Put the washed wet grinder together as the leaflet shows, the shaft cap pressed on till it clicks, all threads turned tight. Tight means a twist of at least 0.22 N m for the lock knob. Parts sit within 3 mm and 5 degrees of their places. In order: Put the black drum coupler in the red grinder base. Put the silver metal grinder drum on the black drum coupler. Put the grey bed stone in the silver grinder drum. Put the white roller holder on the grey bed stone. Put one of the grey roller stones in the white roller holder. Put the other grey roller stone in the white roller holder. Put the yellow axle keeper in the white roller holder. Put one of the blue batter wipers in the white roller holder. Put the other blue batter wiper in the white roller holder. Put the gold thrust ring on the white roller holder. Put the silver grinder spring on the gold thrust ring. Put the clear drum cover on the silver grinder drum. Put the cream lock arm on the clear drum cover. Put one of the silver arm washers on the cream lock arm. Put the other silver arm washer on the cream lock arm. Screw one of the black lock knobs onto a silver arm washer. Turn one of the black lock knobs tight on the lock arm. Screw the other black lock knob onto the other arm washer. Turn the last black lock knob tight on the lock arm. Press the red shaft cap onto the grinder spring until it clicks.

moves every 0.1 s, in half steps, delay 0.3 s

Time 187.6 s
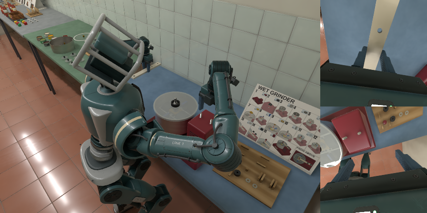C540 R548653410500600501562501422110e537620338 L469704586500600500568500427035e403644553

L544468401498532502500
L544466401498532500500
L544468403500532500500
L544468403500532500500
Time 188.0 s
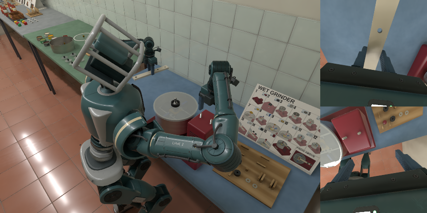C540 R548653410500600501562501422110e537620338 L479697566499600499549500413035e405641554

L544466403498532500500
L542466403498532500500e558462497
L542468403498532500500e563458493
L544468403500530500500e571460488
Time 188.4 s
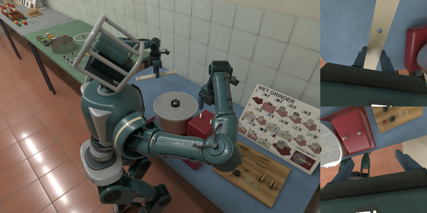C540 R548653410500600501562501422110e537620338 L489690545499600500527500404035e414636555

L544466403500530500500e576462482
L544466403500532500500e576464478
L544466403498532498500e576464472
L544468405498532500500e577466466
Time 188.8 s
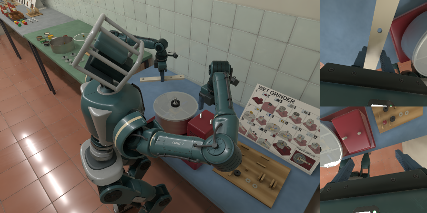C540 R548653410500600501562501422110e537620338 L498683525499600500505500400035e428628553

L544466405498532500500e578466458
L544466403500532500500
L542468403500530498500
L542472403500530498500
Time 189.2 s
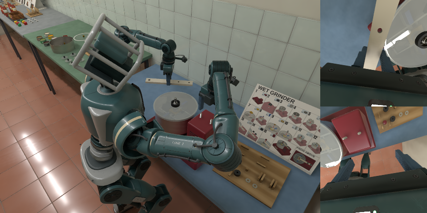C540 R548653410500600501562501422110e537620338 L508675504499600500480499402035e445620547

L544476403498532500500e573480436
L544478401498532500500e570482429
L544480401500532500500e568488425
L544482401500532498500e565494421
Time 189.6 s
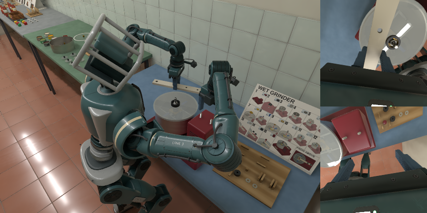C540 R548653410500600501562501422110e537620338 L518669484499600500458500409035e462614536

L544482403500532498500e559496416
L542484407500530498500e551500418
L537492419498526500500e540504425
L522510452498516500500
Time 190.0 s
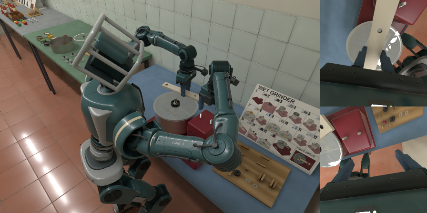C540 R548653410500600501562501422110e537620338 L528665463499600500438500422035e477611520

L507524485
L500518502
L500506504
hold
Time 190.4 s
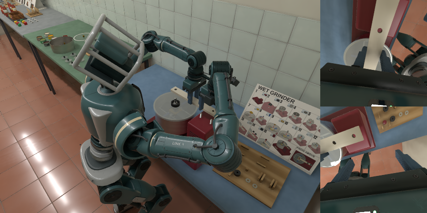C540 R548653410500600501562501422110e537620338 L534665449499600500426499433035e486612505

hold
L500520500
L500540500502500500500
L500540500
L500528500
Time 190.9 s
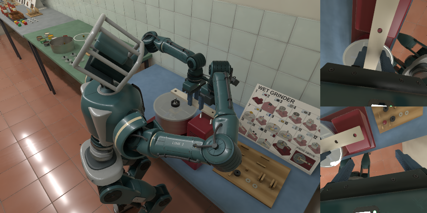C540 R548653410500600501562501422110e537620338 L534667449499600500426500432035e486613506

L498518500
L498512500
L500506500
hold
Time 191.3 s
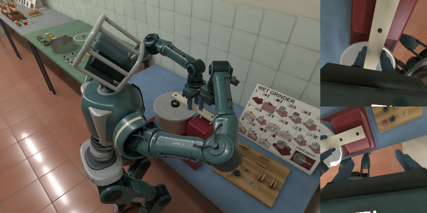C540 R548653410500600501562501422110e537620338 L534674449499600501426500432035e488617507

hold
L500516500
L500532500
L500532500
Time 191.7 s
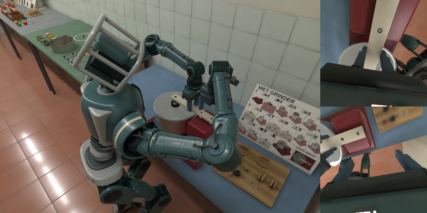C540 R548653410500600501562501422110e537620338 L534676449499600501426500432035e488618507

L500518500
Le500496498
hold
hold
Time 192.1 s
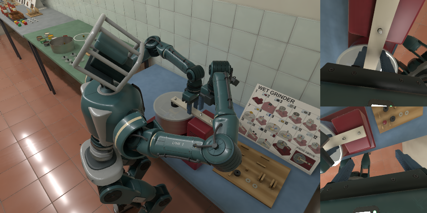C540 R548653410500600501562501422110e537620338 L534681449499600501426500432035e489620507

hold
L500504500502500500517
hold
hold
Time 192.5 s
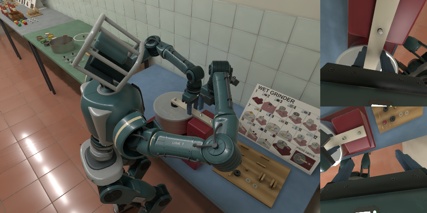C540 R548653410500600501562501422110e537620338 L534681449500600500426500432035e489620507

hold
hold
hold
R521526490500486500460 L500488500500502502500
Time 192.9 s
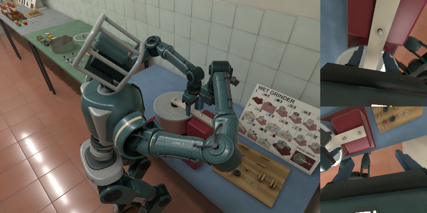C540 R548653410500600501562501422110e537620338 L534682449500600501426500432052e489620507

R542550477500472500460 L498472502500500502540
R552562472500466500460 L495448508500496500540
R552560474500464500460 L488432519500492500540
R550560474500464500460 L474442544500480500540e465468537
R550560474500466498460 L458466569500468500538e451472560
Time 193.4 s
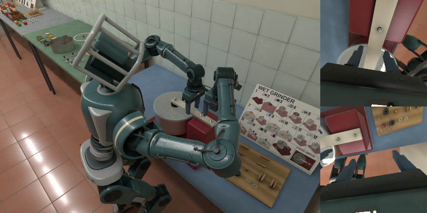C540 R554660407500600501572501430091e538623336 L534678449499600501426500432058e489619507

R552564474500466498500 L451480582500464500500e442478574
R552568474500466500500 L449482584500462502500e438484571
R550572474500466500500 L451482582500462502500e434488567
R550576474500466498500 L451482582500462500500e431492563
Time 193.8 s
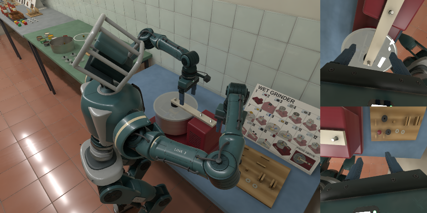C540 R565673401500600501587501451055e538631333 L527667460499600501439500421094e481613515

R550576474500466498500 L451482582500464500500e427494558
R550578474500466498500 L449482582500464502500e425498554
R550578474500466498500 L451482582500462502500e424502550
R550578474500466500500 L451482582500462500500e422506546
